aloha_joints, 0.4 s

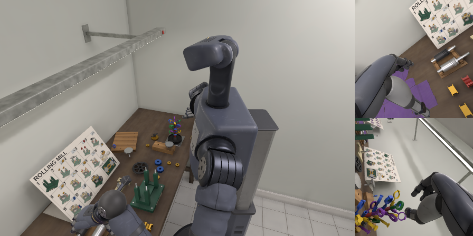R joints -35 19 77 69 130 -106 -142, 134 -571 202, 92 -3 -39, 29 73 62, 16, tips 15 25 125, 15 69 125, 6 44 73, -10 40 65, -22 41 57. L joints 16 42 -10 131 43 -91 19, 455 239 289, 0 0 -100, -95 30 0, 96, tips 15 12 123, 21 -106 124, 4 -106 125, -13 -107 122, -28 -104 102. Torso joints 844. Base. Camera 190 622 981, -1 -84 -55, -100 0 1
[0.271, 0.728, -0.171, 2.290, 0.746, -1.596, 0.335, 1.00, 0.015, 0.012, 0.123, 0.021, -0.106, 0.124, 0.004, -0.106, 0.125, -0.013, -0.107, 0.122, -0.028, -0.104, 0.102, -0.613, 0.324, 1.342, 1.203, 2.263, -1.854, -2.471, 0.17, 0.015, 0.025, 0.125, 0.015, 0.069, 0.125, 0.006, 0.044, 0.073, -0.010, 0.040, 0.065, -0.022, 0.041, 0.057, 0.844, 0.000, 0.000, 0.000]

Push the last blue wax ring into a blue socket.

[0.271, 0.728, -0.171, 2.291, 0.746, -1.597, 0.336, 1.00, 0.015, 0.012, 0.123, 0.021, -0.106, 0.124, 0.004, -0.106, 0.125, -0.013, -0.107, 0.122, -0.028, -0.104, 0.102, -0.675, 0.306, 1.401, 1.279, 2.325, -1.866, -2.396, 0.17, 0.015, 0.026, 0.125, 0.015, 0.068, 0.126, 0.006, 0.043, 0.074, -0.010, 0.040, 0.065, -0.021, 0.040, 0.059, 0.844, 0.000, 0.000, 0.000]
